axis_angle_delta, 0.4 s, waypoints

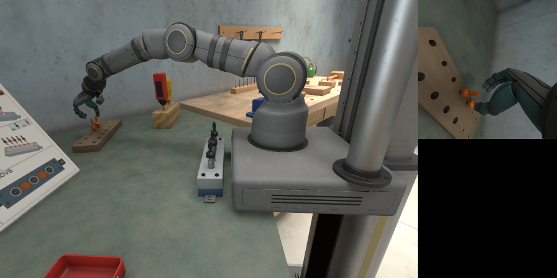R 716 -214 953, 10 -49 -86, 98 19 0, 35, tips 13 15 105, 20 63 105, 6 63 106. Base. Camera 179 516 1167, 10 -91 -39, -99 -10 -4

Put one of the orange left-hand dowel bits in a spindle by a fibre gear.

position: 0.2 0.1 -4.6; gripper: 3.0; thumb: 0.0 0.2 0.0; index: 0.0 -0.2 0.0; middle: 0.0 -0.3 0.0
base: 0.0 0.0 0.0
